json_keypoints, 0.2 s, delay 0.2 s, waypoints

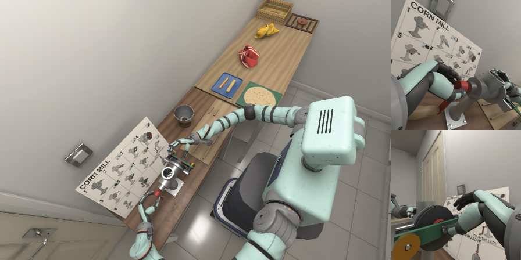R 494 164 191, -6 94 -33, 76 26 60, 52, tips 12 7 104, 18 72 105, 3 72 105. L 471 357 173, -4 -98 -22, -100 3 6, 20, tips 12 -22 104, 19 -54 105, 3 -56 104. Base. Camera 244 391 982, 27 -43 -86, -85 -53 0
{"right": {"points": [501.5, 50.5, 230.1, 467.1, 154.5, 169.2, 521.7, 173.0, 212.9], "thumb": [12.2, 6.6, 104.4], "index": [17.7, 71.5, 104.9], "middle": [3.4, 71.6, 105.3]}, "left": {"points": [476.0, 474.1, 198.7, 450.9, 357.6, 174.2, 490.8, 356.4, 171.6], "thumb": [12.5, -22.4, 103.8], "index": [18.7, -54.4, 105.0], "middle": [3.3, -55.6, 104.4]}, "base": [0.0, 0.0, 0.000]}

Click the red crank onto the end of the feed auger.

{"right": {"points": [501.6, 57.6, 229.7, 472.8, 163.7, 173.8, 516.4, 178.2, 208.2], "thumb": [12.7, 12.1, 104.4], "index": [17.7, 71.7, 104.9], "middle": [3.5, 71.7, 105.3]}, "left": {"points": [475.7, 467.0, 198.0, 457.9, 350.2, 173.7, 483.4, 349.4, 172.1], "thumb": [17.2, -48.4, 93.8], "index": [17.1, -36.9, 98.1], "middle": [3.7, -47.7, 101.5]}, "base": [-0.1, 0.0, 0.000]}
